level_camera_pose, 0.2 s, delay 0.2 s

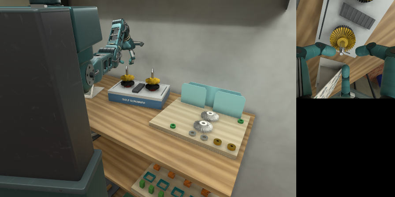R -129 327 1133, 0 100 0, -42 0 -91, 45, tips 0 -31 136, 27 15 136, -27 16 137. Base. Camera 1366, 0 45 89, 100 0 0
R468582533500600500458500409045t500500500i500500500m500500500 B500500500

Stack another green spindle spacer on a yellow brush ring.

R479589516500600500444500417039t500504500i497498500m503498500
